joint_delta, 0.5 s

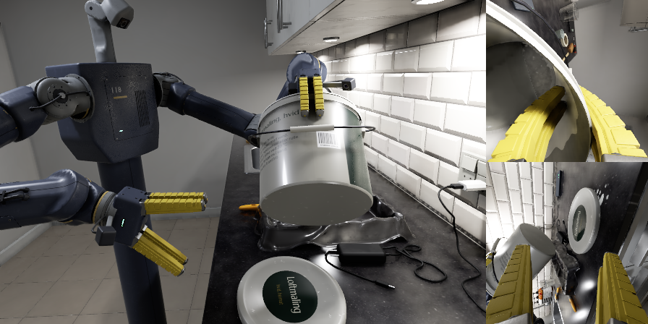R joints 12 74 -29 129 -163 32 129, 561 -346 126, 84 39 -38, -34 -16 -93, 110. L joints 65 5 -36 80 -128 77 46, 731 -139 318, 27 -89 -37, 11 -35 93, 1. Camera 877 -761 409, -43 86 -27, 90 43 -6

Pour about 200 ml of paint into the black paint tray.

R498501502501499498502500 L478457593327660416265499
